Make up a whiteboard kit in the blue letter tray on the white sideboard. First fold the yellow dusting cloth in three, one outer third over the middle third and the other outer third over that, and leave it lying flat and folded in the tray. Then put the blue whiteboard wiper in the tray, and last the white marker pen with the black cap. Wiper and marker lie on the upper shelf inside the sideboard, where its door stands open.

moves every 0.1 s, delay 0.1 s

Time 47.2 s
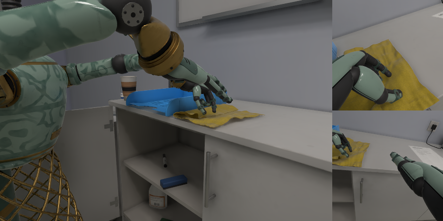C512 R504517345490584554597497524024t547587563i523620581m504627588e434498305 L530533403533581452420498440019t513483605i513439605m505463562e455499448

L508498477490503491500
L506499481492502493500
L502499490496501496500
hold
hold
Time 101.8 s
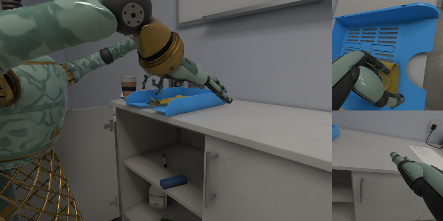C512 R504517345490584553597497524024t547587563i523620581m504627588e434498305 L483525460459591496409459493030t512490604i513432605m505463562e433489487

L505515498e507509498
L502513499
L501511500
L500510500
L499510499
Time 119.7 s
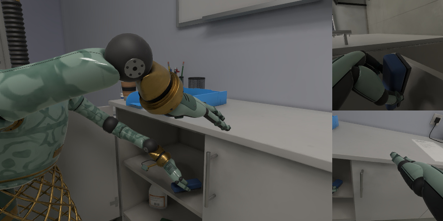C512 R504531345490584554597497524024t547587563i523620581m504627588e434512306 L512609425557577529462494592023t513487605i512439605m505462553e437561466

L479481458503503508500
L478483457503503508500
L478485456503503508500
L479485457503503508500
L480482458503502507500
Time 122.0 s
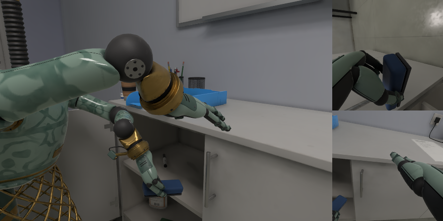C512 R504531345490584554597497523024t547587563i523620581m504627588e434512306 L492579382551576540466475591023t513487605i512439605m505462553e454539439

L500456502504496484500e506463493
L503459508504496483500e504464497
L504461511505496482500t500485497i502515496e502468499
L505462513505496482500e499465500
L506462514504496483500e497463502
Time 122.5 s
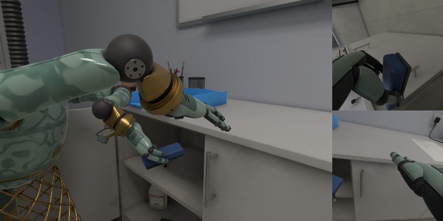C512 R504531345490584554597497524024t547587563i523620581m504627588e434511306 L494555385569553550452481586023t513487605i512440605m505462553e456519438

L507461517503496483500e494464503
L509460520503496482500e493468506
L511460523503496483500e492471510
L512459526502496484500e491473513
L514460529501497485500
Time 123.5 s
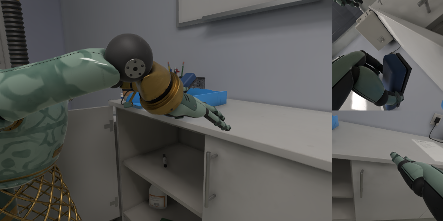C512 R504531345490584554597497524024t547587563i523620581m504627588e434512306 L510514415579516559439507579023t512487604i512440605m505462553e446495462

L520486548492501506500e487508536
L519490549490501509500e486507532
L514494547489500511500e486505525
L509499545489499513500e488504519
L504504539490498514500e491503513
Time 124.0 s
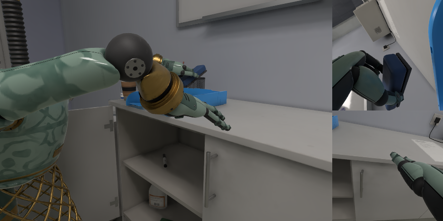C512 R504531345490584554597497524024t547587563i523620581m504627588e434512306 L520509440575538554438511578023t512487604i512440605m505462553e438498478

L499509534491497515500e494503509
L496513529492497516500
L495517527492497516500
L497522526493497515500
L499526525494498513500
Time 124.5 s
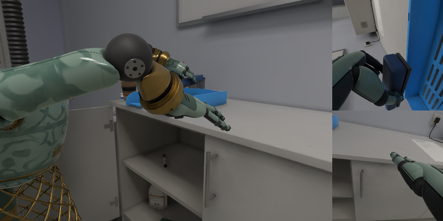C512 R504531345490584554597497524024t547587563i523620581m504627588e434512306 L520517458557566548432505574023t512487604i512440605m505462553e435500483

L502526520496498509500
L504522514498498505500
L503513507499499502500
hold
L498500500
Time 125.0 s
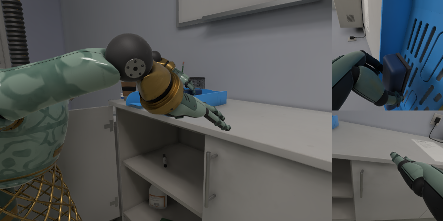C512 R504531345490584553597497524024t547587563i523620581m504627588e434512306 L521528466547576546430500572023t512487604i512440605m505462553e436503484

hold
L500501501
L506506506501501500500
L512512511
L513514511501501499500
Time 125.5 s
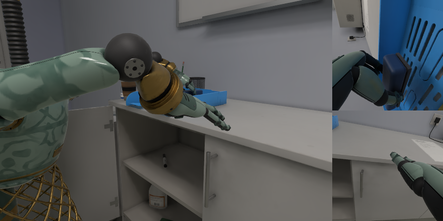C512 R504531345490584553597497524024t547587563i523620581m504627588e434512306 L523530467547575546431500572023t512487604i512440605m505462553e438505483

L510514509
L505512506
L501510502500501500500t500489499i501511498
L499506501t500496500i500504500
Lt500501500i500499500
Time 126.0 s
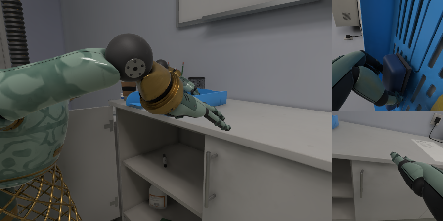C512 R504531345490584553597497524024t547587563i523620581m504627588e434512305 L528536471548575546432499573024t512487605i512440605m505462553e439508482

Lt500502500i500498500
Lt500503500i500497500
Lt500504500i500496500
Li500494500m500501504
Lt501500500m500500505
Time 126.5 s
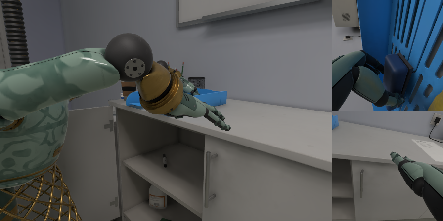C512 R504531345490584553597497524024t547587563i523620581m504627588e434512305 L528536471548575546432499573030t512491605i512435606m505462553e439508482

Lm500500505
Lt500498500m500500505
Li501500500m500500504
Lt500499500m500501504
hold
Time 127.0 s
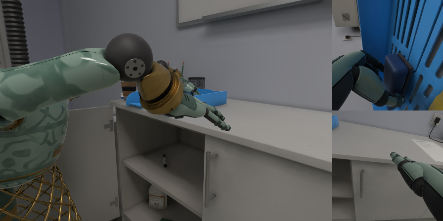C512 R504531345490584553597497524024t547587563i523620581m504627588e434512306 L528536471548575546432499573030t513490605i513432606m505464562e439508482

hold
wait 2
L498489499500500499500
L497477499499500499500e501497496
L495469498498500498500
L492464496498500497500
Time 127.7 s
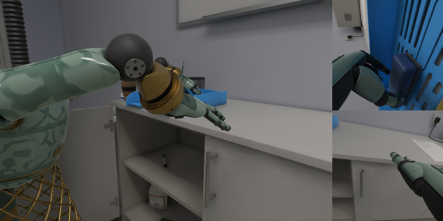C512 R504531345490584553597497524024t547587563i523620581m504627588e434512306 L527530471549575545432501573030t513490605i513432606m505464562e439505482

L488458493496501496500
L484456489493502494500i500501500
L481462480491504493500t500495500i500505500m500500499
L481471471491506493500t500499500i499500500m500499500
L485486461492507495500i500499500e498500502
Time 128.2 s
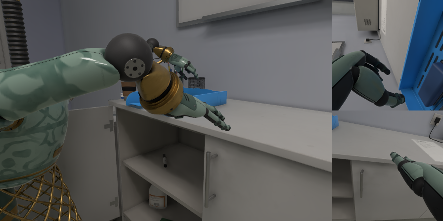C512 R504531345490584553597497524024t547587563i523620581m504627588e434512306 L520508463558574534436516575027t513488605i513434606m505464562e433499484

L489499454493509498500m500500501
L493508451495510499500
L495513451496510500500
L495516452496510501500
L496517453496510501500e516504486
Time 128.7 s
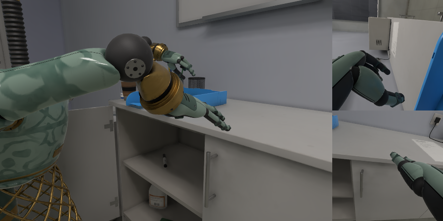C512 R504531345490584553597497524024t547587563i523620581m504627588e434512306 L516510437565575516450526583029t513489605i513432606m505464563e436499481

L497517453497510501500e518506484
L498519453497509502500e518506481
L497520454497509502500
L497521455497510501500
L496522456497510502500
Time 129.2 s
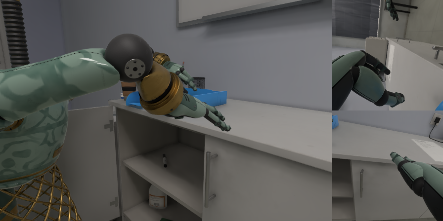C512 R504531345490584553597497524024t547587563i523620581m504627588e434512306 L515520410564577500464529589029t513489605i513432606m505464563e445501471

L495523456497509502500
L493524457497509502500e516515476
L492525458496509502500
L491527459496508503500
L489528460496508503500
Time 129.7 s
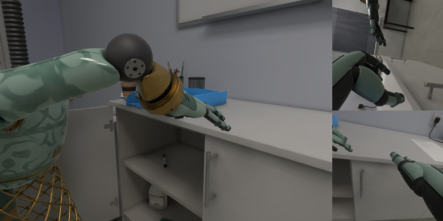C512 R504531345490584553597497524024t547587563i523620581m504627588e434512306 L512534385559579485478533592029t513489605i513432606m505464563e452507457

L487530462495508503500
L485531463495508504500e508526477
L483532465495507504500
L481533467494506504500
L479535470494506505500
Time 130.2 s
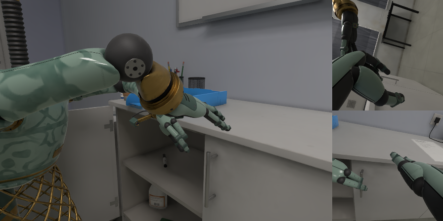C512 R504531345490584553597497524024t547587563i523620581m504627588e434512306 L505551363550581470489540591029t513489605i513432606m505464563e456519445

L477536472494506505500
L475538476494505505500
L474540481494504506500
L473541488493503507500
L474543495493502507500
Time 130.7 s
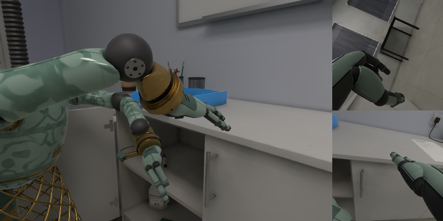C512 R504531345490584554597497524024t547587563i523620581m504627588e434512306 L493572349538582457492549587029t513489605i513432606m505464563e454538438

L475543506494500507500
L477542517495498508500
L481539528495496508500
L484534535496495507500
L488530541497494507500
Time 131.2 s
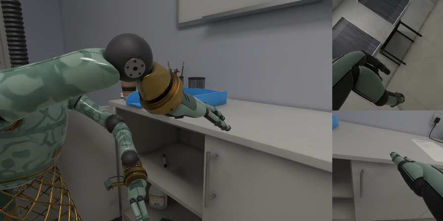C512 R504531345490584554597497524024t547587563i523620581m504627588e435512306 L481595357528581449482557580029t513489605i513432606m505464563e444559448

L491526544498493506500
L493523546498493506500
L495519544499493505500
L497511527500495503500
hold
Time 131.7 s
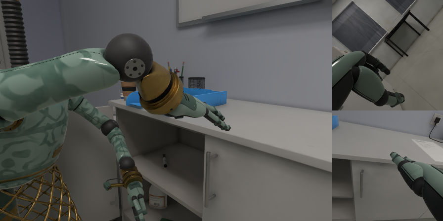C512 R504531345490584554597497524024t547587563i523620581m504627588e435512306 L478608380526582449466557575029t513489605i513432606m505464563e435564464

L499500500
hold
hold
L500498501499500500500
L505496504498498498500
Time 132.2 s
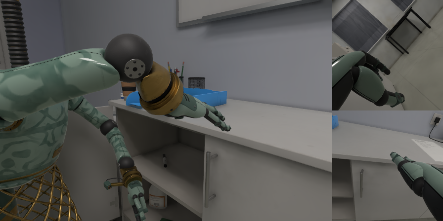C512 R504531345490584554597497523024t547587563i523620581m504627588e435512306 L478608381526582450465557575029t513489605i513432606m505464563e435564464

L512494508497496496500
L519491512496493495500e501498502
L526488518496489492500e500498504
L533486526496485490500e498499505
L540485536496481488500e497500506
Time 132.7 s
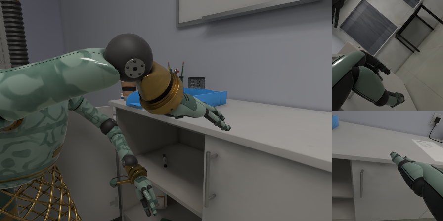C512 R504531345490584554597497524024t547587563i523620581m504627588e435512306 L489603387541576449462565566029t513489605i513432606m505464563e434563467

L545485548499476487500e496500506
L547487560502471488500e495500507
L545491574506466489500e495499508
L539497587510463492500e495499508
L530502597513460498500e494499508
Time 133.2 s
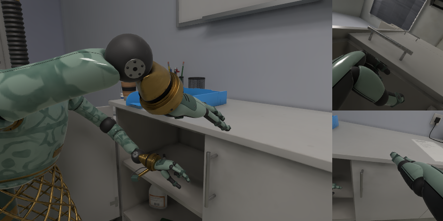C512 R504531345490584554597497524024t547587563i523620581m504627588e435512306 L515597421575564483448573545029t513489605i513432606m505464563e432562472

L517508603516459504500e494499508
L501515603518461510500e494499507
L487518597517464516500e495498507
L475520587514467520500e496498506
L467522574511471523500e496499505
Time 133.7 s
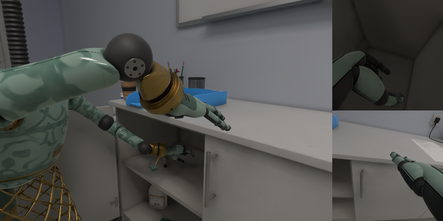C512 R504531345490584554597497524024t547587563i523620581m504627588e434512306 L517603477551569552415551515029t513489605i513432606m505464563e428561477

L463521560508477525500e497499504
L463518546505482524500e498498504
L467514533502486521500e499498503
L473511523500490517500e500499501
L481507514500494512500e501500500
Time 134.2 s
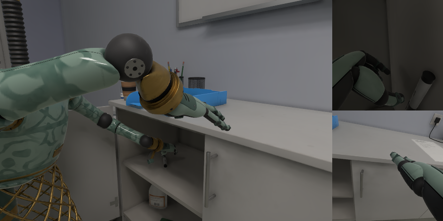C512 R504531345490584553597497524024t547587563i523620581m504627588e434512306 L498614505498572569402511486029t513489605i513432606m505464563e425560480

L489504507500497506500
L495501502500498502500
hold
hold
hold
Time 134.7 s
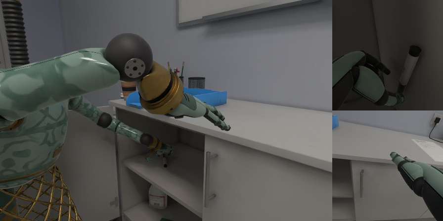C512 R504531345490584553597497524024t547587563i523620581m504627588e435512306 L493615508488572569402502481029t513489605i513432606m505464563e425560480

hold
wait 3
L500507499502502500500
L501514499504503501500e509502490
L501516500504502501500
L502514500504502500500
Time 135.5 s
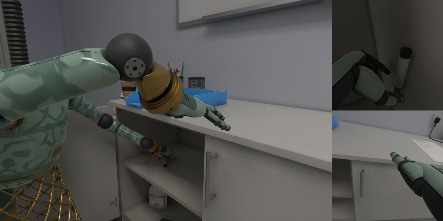C512 R504531345490584553597497524024t547587563i523620581m504627588e435512306 L494620507490568572401502484029t513489605i513432606m505464563e428561477

L500508500
L499502500
L499500500
Lt500495500i500504500
hold
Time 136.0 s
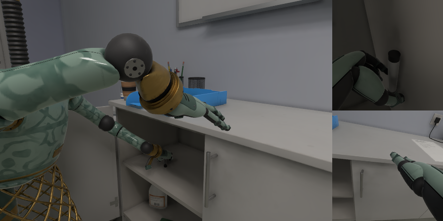C512 R504531345490584553597497524024t547587563i523620581m504627588e434512306 L495622507491567574401503485028t512489605i513433606m505464563e429562475

Lt501495500i500505500
Lt501495500i500506500
Li500506500
Lt500495500i500506500
Lt500495500i500506500
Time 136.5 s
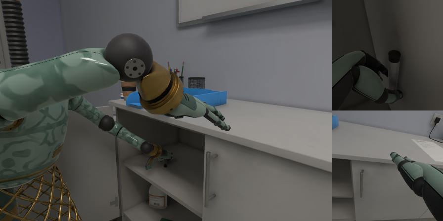C512 R504531345490584553597497524024t547587563i523620581m504627588e435512306 L495622507491567574401503485017t513482605i513441606m505464563e429562475

Lt500495500i500506500
Lt500495500i500507500
Lt500495500i500507500
Lt500495500i500507500
hold
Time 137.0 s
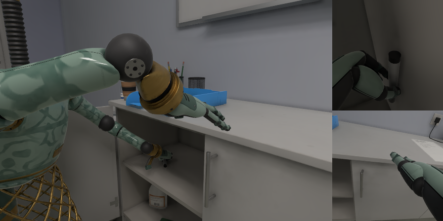C512 R504531345490584553597497524024t547587563i523620581m504627588e435512306 L495622507491567574401503485007t512476605i513450606m505464563e429562475

Lt501494498i501507497m500500499
Lt501489496i502511495m500500497
Lt502485495i503515494
Li503514495m500500497
Li502514495m500500497
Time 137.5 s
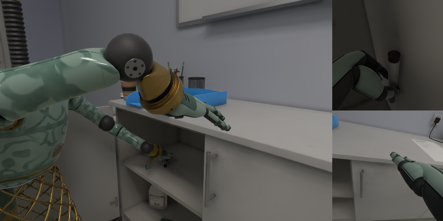C512 R504531345490584553597497524024t547587563i523620581m504627588e435512306 L495622508491567574401503485005t513475604i514451606m505464560e429562475

hold
Lm500500497
hold
Lt501490497i501510496m500500497
Lt501493498i501506498
Lm500499498
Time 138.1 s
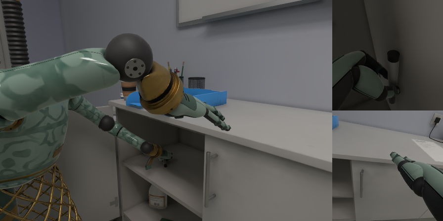C512 R504531345490584553597497524024t547587563i523620581m504627588e435512306 L495622507491567574401503485005t513475604i513451606m506463555e429562475

hold
hold
hold
L499492499
L500486498
L502486493
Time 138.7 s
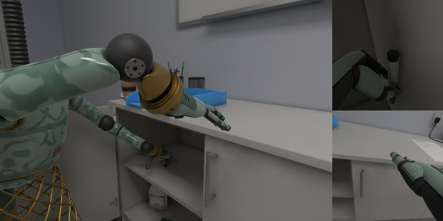C512 R504531345490584553597497524024t547587563i523620581m504627588e434512306 L495620507491567574401503485006t513476604i513451606m506462554e428561477

L506488487
L508490482
L508492480
L505495487
hold
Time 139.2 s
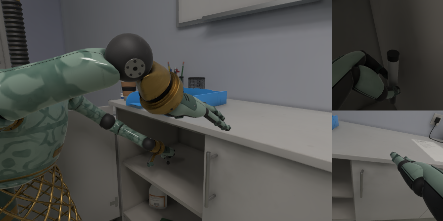C512 R504531345490584553597497524024t547587563i523620581m504627588e434512306 L498615499491567574401503485006t513476604i513451606m506462554e431560475

hold
hold
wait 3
L499500501
hold
L499500500
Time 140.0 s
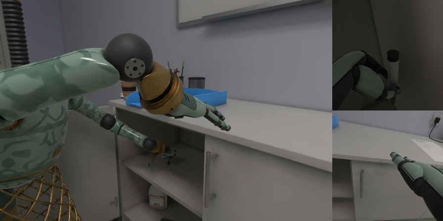C512 R504531345490584553597497524024t547587563i523620581m504627588e434512306 L499615499491567574401503485006t513476604i513451606m506462554e431560475

hold
L500499496500501499500
L504496478499506496500
L509494459497511493500
L511493451494513492500
L511493450491514493500t500492498i501508497
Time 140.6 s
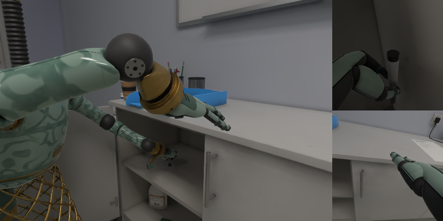C512 R504531345490584553597497524024t547587563i523620581m504627588e434512306 L502613487504570572401509496006t513475604i513451606m506462554e430561475

L509493452489514494500t501490498i502510497
L508493455488514495500t501489497i502511496m500500499e500502498
L507493457487514497500t501487497i502512496e500502497
L507493458487514497500t501487496i502513495e502501496
L506493459487513497500t501488497i502512496e503501496
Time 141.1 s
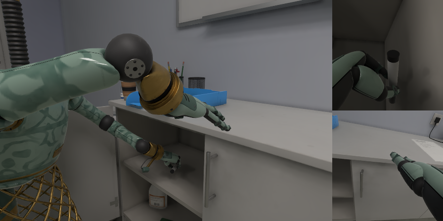C512 R504531345490584554597497524024t547587563i523620581m504627588e434512306 L508610460527582551404520519006t513475604i513451606m506462553e430562474

L505494460487513497500t500493498i501508497e504501496
L503494460486513498500i500507498e503500496
L501494461486513498500m500500501e503501495
L498495461486513498500i501507498e502501495
L495496461486513498500e502502495
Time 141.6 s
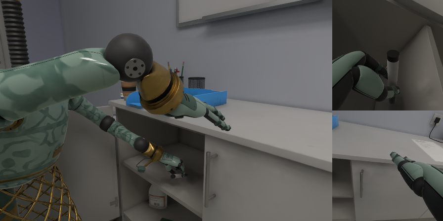C512 R504531345490584554597497524024t547587563i523620581m504627588e434512306 L510607437540589521412531535006t512475604i513451606m506462553e431562472

L493495462486513498500e501503495
L491496462486513499500e500504494
L488496462486513499500
L486496462486513499500
L483496462486513499500
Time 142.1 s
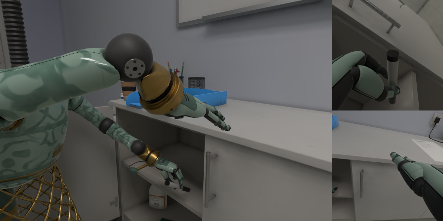C512 R504531345490584554597497524024t547587563i523620581m504627588e434512306 L505604414543589487423544546006t512475604i513451606m506462554e431564469

L481497462486513499500i502508497m500500501
L479497462486513499500t501494499i501508498
L477497462486512499500
L474498462486512499500i501507498
L474498465486512500500t501492498
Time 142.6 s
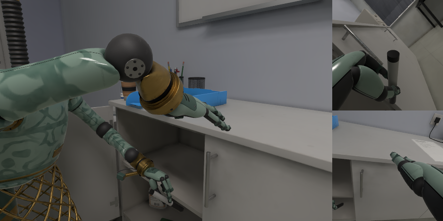C512 R504531345490584554597497524024t547587563i523620581m504627588e435512306 L492602389536580452436559550007t513476605i513451606m506462555e428569463

L484498479491508500500
L494499494
hold
hold
hold
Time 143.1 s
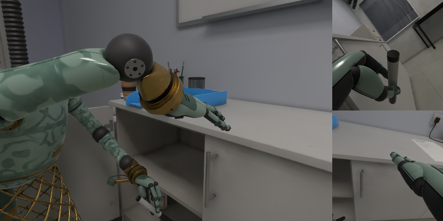C512 R504531345490584554597497524024t547587563i523620581m504627588e435512306 L488602384532576443440563549006t513476605i514451606m506462555e427571461

hold
L500500501
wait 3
L506489481501504497500
L513479462502508494500
L515474457502509493500i501508497
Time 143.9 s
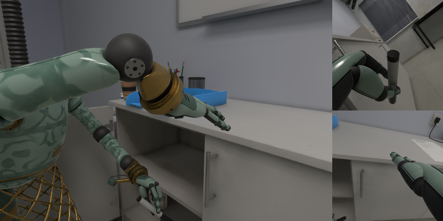C512 R504531345490584553597497524024t547587563i523620581m504627588e435512306 L491598375532575442445565553006t513476605i514451606m506462555e434568456

L514471458502509493500t501491498i501509497m500500499
L513467461503509492500t501489497i501510496
L513464464504509492500t501488497i501511496m500500498
L512459470505509491500t501487496i502513495
L511454477506509491500t501488497i502511496
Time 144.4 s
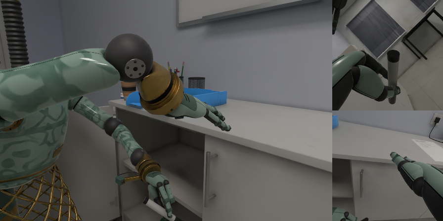C512 R504531345490584553597497524024t547587563i523620581m504627588e434512306 L498582356533574442463567565006t513475605i513452605m506462554e449550441

L508450488507508491500t501489497i502510497
L506448499508507491500t501493498i501506498
L504449512509505492500m500500501
L502450521509503493500
L503454528509501494500
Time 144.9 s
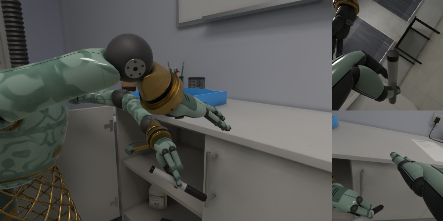C512 R504531345490584554597497524024t547587563i523620581m504627588e434512306 L503552356538578450483559579006t513475604i513451606m506462554e456519442

L504458533509499494500i501508497
L506462536509497494500t500491498i501509497
L509465539509495494500t501490498i502510497
L511469541509493495500t501488497i502511496m500500499e479461505
L512473543509491496500t501487496i502513495e479467502
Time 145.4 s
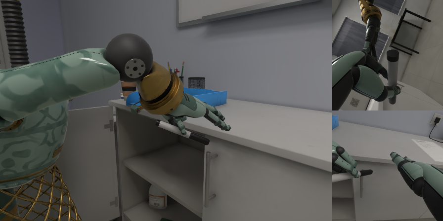C512 R504531345490584554597497524024t547587563i523620581m504627588e434512306 L507534374548580465484547587006t513475605i513451606m506462554e447493449

L513476544509490495500t501486496i502514495
L514480545509489496500
L516483546508488496500
L517485546508488496500
L517487547508487496500
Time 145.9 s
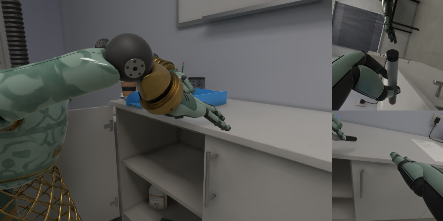C512 R504531345490584554597497524024t547587563i523620581m504627588e435512306 L518522402560580491467534588005t513475605i513451606m506462553e438482452

L516488547508486496500
L515489548508486496500
L513490548508486497500
L510492549508485498500
L506493550509484499500
